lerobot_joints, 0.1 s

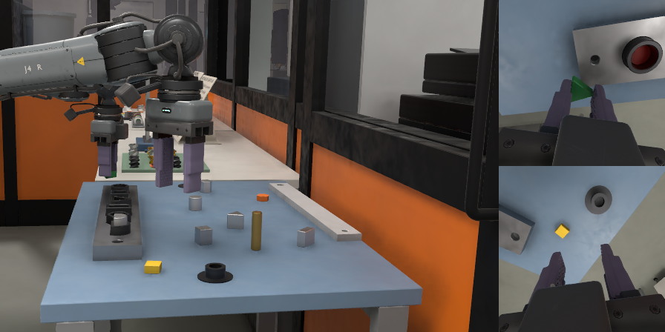R joints -9 -9 29 117 -12 -106 -50, 330 -376 152, 0 0 -100, 52 -86 0, 48. L joints -20 3 -7 111 2 -91 -23, 312 214 64, 0 0 -100, -48 -88 0, 28. Torso joints 587. Base. Camera 100 -1255 333, 36 92 -17, 93 -36 3
{"right_j1.pos": -8.5, "right_j2.pos": -8.7, "right_j3.pos": 29.1, "right_j4.pos": 117.4, "right_j5.pos": -12.0, "right_j6.pos": -106.0, "right_j7.pos": -49.6, "right_grip.pos": 51, "left_j1.pos": -19.9, "left_j2.pos": 2.9, "left_j3.pos": -7.2, "left_j4.pos": 110.5, "left_j5.pos": 1.6, "left_j6.pos": -90.5, "left_j7.pos": -22.9, "left_grip.pos": 29, "t1.pos": 587.5, "forward.pos": 0.0, "left.pos": 0.0, "turn_left.pos": 0.0}

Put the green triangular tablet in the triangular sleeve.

{"right_j1.pos": -8.5, "right_j2.pos": -8.7, "right_j3.pos": 29.1, "right_j4.pos": 117.4, "right_j5.pos": -12.0, "right_j6.pos": -106.0, "right_j7.pos": -49.6, "right_grip.pos": 51, "left_j1.pos": -17.7, "left_j2.pos": 5.9, "left_j3.pos": -17.7, "left_j4.pos": 110.5, "left_j5.pos": 2.8, "left_j6.pos": -91.9, "left_j7.pos": -16.1, "left_grip.pos": 18, "t1.pos": 587.5, "forward.pos": 0.0, "left.pos": -0.2, "turn_left.pos": 0.0}
